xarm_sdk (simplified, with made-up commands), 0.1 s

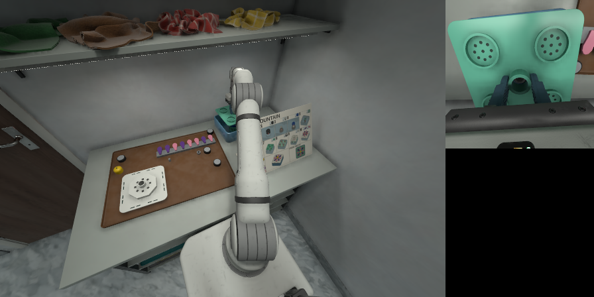R 714 -289 153, 0 0 -100, -4 100 0, 35. Base. Camera -4 117 707, 61 -28 -74, -41 -91 0
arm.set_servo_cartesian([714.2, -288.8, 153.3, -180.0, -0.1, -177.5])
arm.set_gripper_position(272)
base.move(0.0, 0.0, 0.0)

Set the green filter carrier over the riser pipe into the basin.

arm.set_servo_cartesian([714.4, -288.8, 131.0, -180.0, -0.1, -177.5])
arm.set_gripper_position(0)
base.move(-0.1, 0.0, 0.0)
